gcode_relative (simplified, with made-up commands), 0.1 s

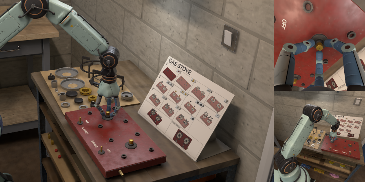R 474 -250 79, 0 0 -100, 100 2 0, 26, tips 0 -21 147, 18 11 146, -18 10 147. Base. Camera -149 -1677 988, 42 79 -46, 90 -44 7

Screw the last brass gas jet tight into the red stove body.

G91 G1 X0.0 Y-0.1 Z-0.7 A0.1 B-0.1 C11.3 S25.9
